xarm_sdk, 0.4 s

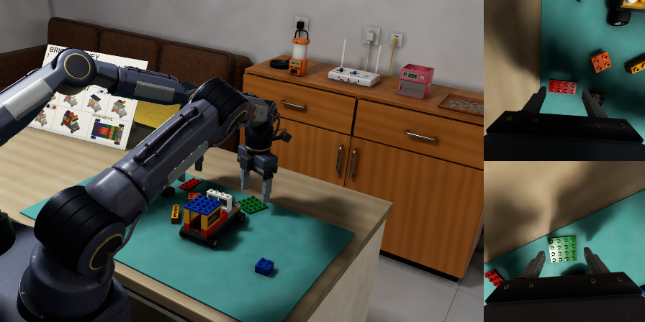R 655 -177 51, -1 0 -100, -34 -94 1, 76. L 639 29 52, 0 0 -100, -100 -3 0, 71. Base. Camera -393 -779 719, 77 47 -43, 54 -84 5
right.set_servo_cartesian([654.8, -176.9, 51.2, 179.6, 0.3, -19.6])
right.set_gripper_position(591)
left.set_servo_cartesian([639.2, 29.4, 52.2, 179.9, -0.1, -88.0])
left.set_gripper_position(547)
base.move(0.0, 0.0, 0.0)

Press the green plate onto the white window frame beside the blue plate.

right.set_servo_cartesian([658.4, -174.3, 46.6, 179.9, 0.1, -20.1])
left.set_servo_cartesian([642.3, 31.9, 47.3, 180.0, 0.1, -89.7])
base.move(-0.1, 0.1, 0.0)
